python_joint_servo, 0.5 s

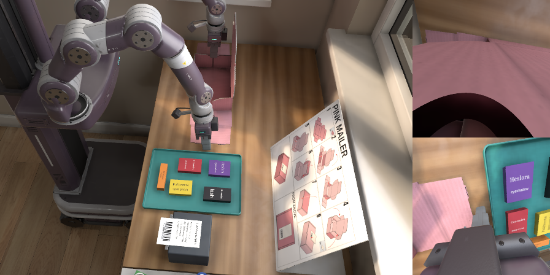R joints -7 34 28 94 -32 20 37, 475 -177 755, 14 -17 -98, -1 -99 17, 0. L joints 5 35 16 93 0 35 -5, 482 226 812, 1 0 -100, -1 -100 0, 0. Torso joints 608. Base. Camera 472 -904 1766, 0 60 -80, 100 5 4
right.servo_j([-0.127, 0.600, 0.485, 1.636, -0.552, 0.355, 0.638])
right.gripper.move(0.000)
left.servo_j([0.087, 0.609, 0.278, 1.629, -0.005, 0.612, -0.094])
left.gripper.move(0.000)
torso.move(0.608)
base.move(0.000, 0.000, 0.000)

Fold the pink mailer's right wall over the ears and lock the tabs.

right.servo_j([-0.169, 0.609, 0.463, 1.617, -0.525, 0.382, 0.621])
left.servo_j([0.088, 0.625, 0.284, 1.623, -0.001, 0.601, -0.098])
torso.move(0.607)
